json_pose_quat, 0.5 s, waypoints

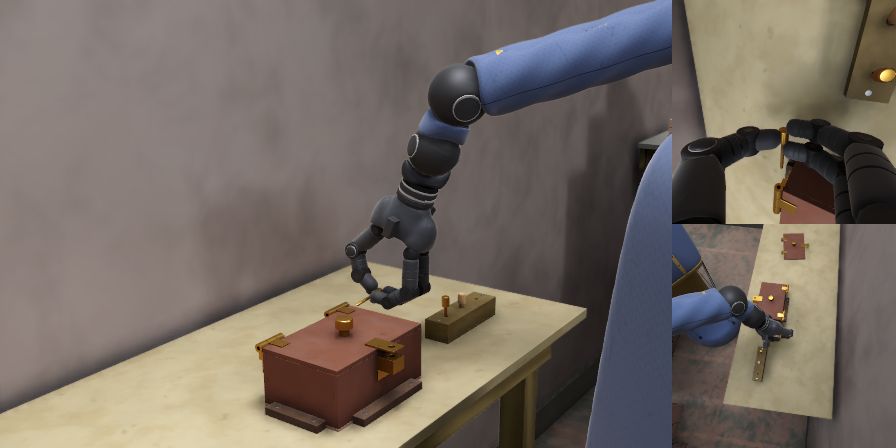R 816 154 78, 26 28 -93, -73 -57 -37, 3, tips 0 -15 158, 15 12 159, -15 9 161. Base. Camera -452 551 562, 93 -25 -26, -26 -97 -2
{"arm": {"position": [0.816, 0.154, 0.078], "rotation": [0.183, -0.884, 0.426, -0.056], "gripper": 0.003, "thumb": [0.000, -0.015, 0.158], "index": [0.015, 0.012, 0.159], "middle": [-0.015, 0.009, 0.161]}, "base": [0.000, 0.000, 0.000]}

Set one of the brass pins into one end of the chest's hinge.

{"arm": {"position": [0.804, 0.165, 0.084], "rotation": [0.204, -0.881, 0.426, -0.025], "gripper": 0.000, "thumb": [0.000, -0.008, 0.154], "index": [0.015, 0.004, 0.155], "middle": [-0.015, 0.005, 0.159]}}
